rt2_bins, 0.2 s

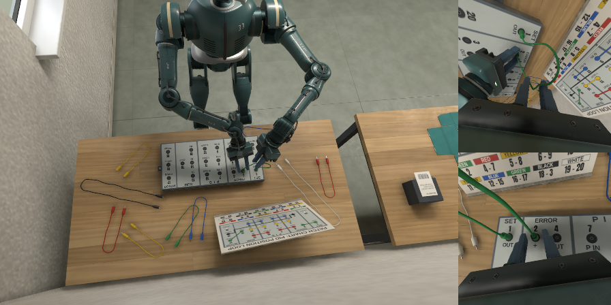R 615 42 65, 62 14 -77, 21 -98 -1, 31. L 634 85 199, 35 -41 -84, 94 17 31, 20. Base. Camera 948 -109 1243, -33 8 -94, 11 99 4

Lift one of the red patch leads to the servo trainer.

0 117 125 145 128 128 128 170 121 137 145 128 127 127 208 128 128 128
